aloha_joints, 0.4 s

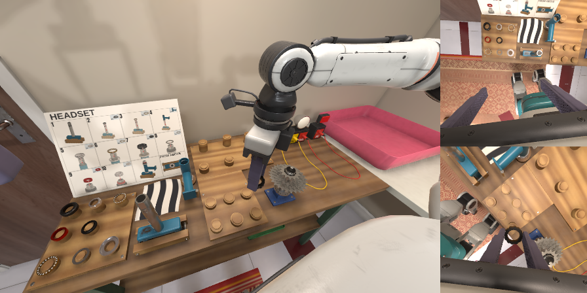R joints 128 61 -109 131 114 -90 35, 318 -234 166, 0 1 -100, 53 -85 -1, 42. L joints 153 36 -104 101 -36 105 -114, 304 153 385, 0 0 -100, 0 -100 0, 128. Torso joints 307. Base. Camera 146 -39 474, 68 -35 -64, -46 -89 0
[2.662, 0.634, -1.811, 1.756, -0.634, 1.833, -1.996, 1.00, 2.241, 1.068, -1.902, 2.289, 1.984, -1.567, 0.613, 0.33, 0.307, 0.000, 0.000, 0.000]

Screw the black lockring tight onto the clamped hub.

[2.663, 0.634, -1.811, 1.757, -0.635, 1.834, -1.996, 1.00, 2.244, 1.302, -1.865, 2.252, 1.930, -1.745, 0.097, 0.25, 0.307, 0.000, 0.000, 0.000]
